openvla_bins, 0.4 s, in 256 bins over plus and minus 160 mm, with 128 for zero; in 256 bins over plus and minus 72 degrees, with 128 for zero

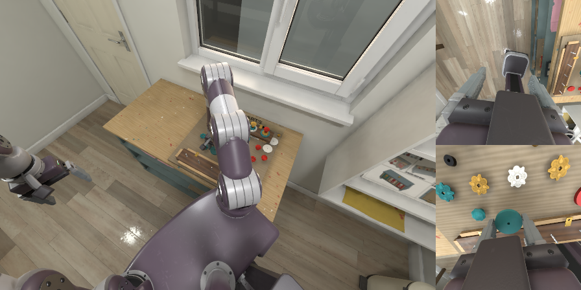R -15 26 929, 0 54 84, 87 41 -27, 57. L -452 131 498, 0 54 84, 73 -57 37, 94. Base. Head -43 57. Camera 885, 0 -54 -84

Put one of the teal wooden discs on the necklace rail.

54 115 131 128 128 128 133 128 128 128 128 128 128 255 128 128 128 128 128
